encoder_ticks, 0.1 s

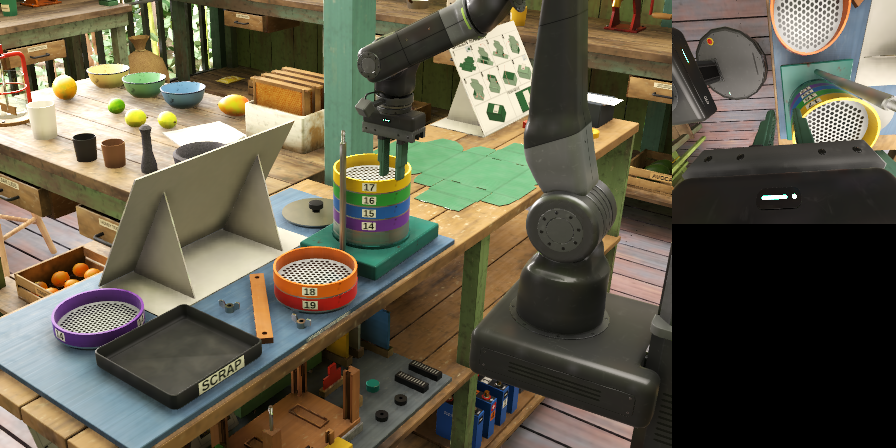R joints 0 16 103 0 61 94, 425 -62 232, 0 1 -100, 100 -7 0, 24. Torso joints 528. Camera -261 1218 796, 49 -77 -42, -84 -54 0
2045,2235,3216,2054,2738,3116,24,528

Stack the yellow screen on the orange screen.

2110,2233,3175,2048,2783,3053,24,528
